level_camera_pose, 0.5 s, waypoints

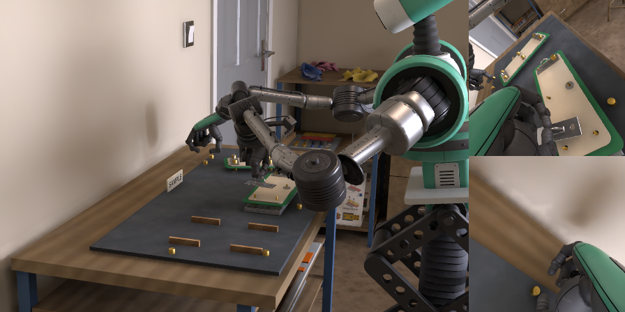R -84 557 2103, 0 100 0, -96 0 29, 17, tips 17 24 106, 17 69 108, 6 44 74, -10 40 66, -21 39 60. L 66 515 1711, -1 100 0, -24 0 -97, 0, tips 18 -38 106, 21 -50 108, 7 -44 69, -10 -41 61, -22 -40 55. Base. Camera 600, 0 26 97, 100 -1 0
R479639776500600500404500529017t500500500i500500500m500500500r500500500l500500500 L517629678499600500476500403000t500500500i500500500m500500500r500500500l500500500 B500500500

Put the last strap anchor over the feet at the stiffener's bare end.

R479641776500600500404500529017t499500500i500499500 L520631672500600500471500404000t501496498i499504497m500500501r500501501l501501501
